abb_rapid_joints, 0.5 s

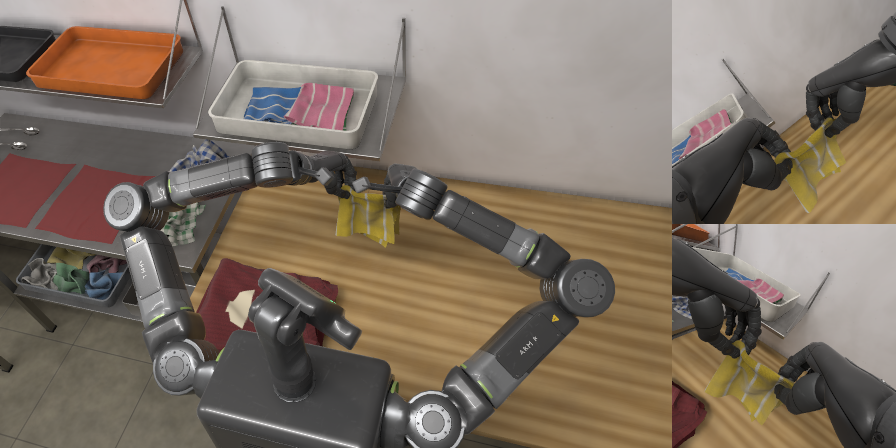R joints 112 40 -72 114 78 -80 71, 461 -56 381, 8 28 -96, 98 17 14, 0, tips 16 42 122, 22 56 125, 4 56 124, -13 52 122, -28 53 109. L joints 119 38 -81 110 86 -71 65, 460 35 390, 4 -28 -96, -95 29 -13, 0, tips 16 -44 121, 21 -59 125, 5 -59 125, -12 -54 120, -27 -56 109. Torso joints 255. Base. Camera -302 -249 1293, 58 24 -78, 27 -96 -10
T_ROB_R: MoveAbsJ [111.8,39.6,-72.2,113.6,78.4,-80.4,71.2], vmax, fine, tool0;
T_ROB_R: g_MoveTo 0.0;
T_ROB_R: Set_thumb [16.4,41.7,122.5];
T_ROB_R: Set_index [21.8,56.4,125.3];
T_ROB_R: Set_middle [4.1,56.1,124.5];
T_ROB_R: Set_ring [-12.7,51.6,121.7];
T_ROB_R: Set_little [-27.5,53.5,109.5];
T_ROB_L: MoveAbsJ [119.3,38.3,-80.7,109.6,86.1,-71.3,64.8], vmax, fine, tool0;
T_ROB_L: g_MoveTo 0.0;
T_ROB_L: Set_thumb [16.0,-44.3,121.3];
T_ROB_L: Set_index [20.5,-59.1,124.9];
T_ROB_L: Set_middle [4.5,-59.3,124.9];
T_ROB_L: Set_ring [-11.8,-54.3,120.2];
T_ROB_L: Set_little [-27.5,-56.1,109.3];
Set_torso [255.2];
Set_base [0.0,0.0,0.0];

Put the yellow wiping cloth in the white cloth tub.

T_ROB_R: MoveAbsJ [105.7,38.3,-69.7,111.5,76.0,-81.4,69.1], vmax, fine, tool0;
T_ROB_R: Set_thumb [17.1,57.6,115.5];
T_ROB_R: Set_index [20.5,44.6,120.5];
T_ROB_R: Set_middle [4.5,52.6,122.9];
T_ROB_R: Set_ring [-12.7,52.3,121.7];
T_ROB_R: Set_little [-27.5,53.4,109.5];
T_ROB_L: MoveAbsJ [112.3,37.1,-77.1,107.4,83.5,-73.2,62.8], vmax, fine, tool0;
T_ROB_L: g_MoveTo 0.2;
T_ROB_L: Set_thumb [16.8,-55.7,116.4];
T_ROB_L: Set_index [20.1,-48.8,120.9];
T_ROB_L: Set_middle [4.0,-54.5,123.0];
T_ROB_L: Set_ring [-11.8,-53.5,120.6];
Set_torso [310.5];
Set_base [0.1,0.1,0.0];
